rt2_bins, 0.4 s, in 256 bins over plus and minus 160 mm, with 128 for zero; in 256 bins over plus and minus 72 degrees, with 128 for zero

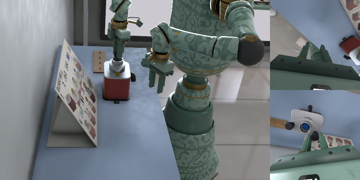R 444 58 999, 0 -1 -100, -18 98 -1, 25. L 375 319 984, 0 0 -100, 31 -95 0, 37. Base. Camera 878 1327 1677, -32 -78 -54, -94 33 8

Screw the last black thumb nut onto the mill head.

0 128 137 116 128 127 134 212 128 128 128 128 128 128 169 128 128 128
